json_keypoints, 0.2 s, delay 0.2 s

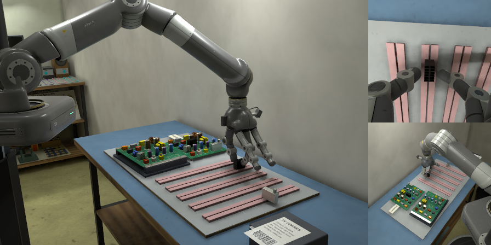R 686 177 856, 2 -3 -100, 56 -83 3, 29, tips 0 -28 176, 30 123 159, 0 25 178, -30 124 157. Base. Camera 580 -985 1301, -6 96 -27, 100 5 -3
{"arm": {"points": [683.3, 180.2, 975.5, 672.1, 197.5, 854.7, 699.6, 156.4, 856.4], "thumb": [0.0, -27.5, 175.9], "index": [30.3, 122.8, 158.8], "middle": [0.0, 25.2, 177.6], "ring": [-30.3, 124.5, 157.0]}, "base": [0.0, 0.0, 0.000]}

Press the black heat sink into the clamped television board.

{"arm": {"points": [683.3, 180.4, 975.5, 675.2, 193.1, 854.9, 696.6, 161.2, 856.3], "thumb": [0.0, -20.6, 175.9], "index": [30.3, 124.4, 157.2], "middle": [0.0, 20.0, 177.6], "ring": [-30.3, 124.5, 156.9]}, "base": [-0.1, 0.0, 0.000]}
